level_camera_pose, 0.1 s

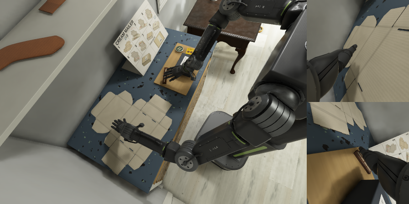R 36 910 571, 4 98 21, -100 3 4, 25, tips 46 87 63, 23 121 81, 4 129 85, -15 122 82, -33 104 71. L -294 910 224, -12 98 -17, 69 -4 -73, 24, tips 47 -87 63, 22 -118 85, 3 -129 85, -15 -122 82, -34 -103 71. Base. Camera 1759, -13 91 40, 99 14 0
R509727393504598521400503504025t500500500i500500500m500500500r500500500l500500500 L427728306488598483569496427024t500500500i500500500m500500500r500500500l500500500 B500500500

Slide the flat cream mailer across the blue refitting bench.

Rt500501500i500500501 L427727306488598483569496427024i500498497 B502504504
